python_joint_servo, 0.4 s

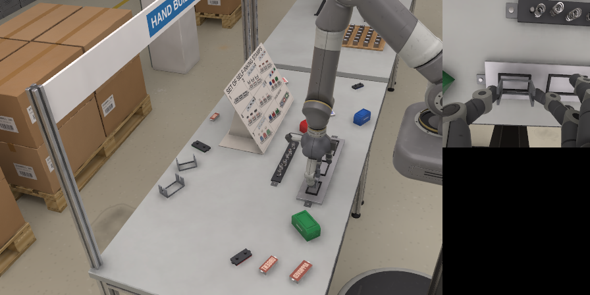R joints -1 40 0 135 -2 5 88, 414 2 934, 0 0 -100, 3 -100 0, 53, tips 0 -40 176, 30 95 176, 0 36 178, -30 95 177. Torso joints 945. Base. Camera 103 1246 2028, 37 -70 -60, -90 -42 -7
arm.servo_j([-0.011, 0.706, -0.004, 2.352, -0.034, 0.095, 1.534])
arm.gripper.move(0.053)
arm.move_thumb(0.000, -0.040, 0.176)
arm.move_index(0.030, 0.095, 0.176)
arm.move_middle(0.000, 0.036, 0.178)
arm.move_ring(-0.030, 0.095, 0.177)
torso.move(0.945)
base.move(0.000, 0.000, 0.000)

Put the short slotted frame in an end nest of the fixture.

arm.servo_j([-0.002, 0.768, 0.007, 2.337, -0.011, 0.039, 1.546])
arm.gripper.move(0.038)
arm.move_thumb(0.000, -0.030, 0.174)
arm.move_index(0.030, 0.094, 0.176)
arm.move_middle(0.000, 0.021, 0.174)
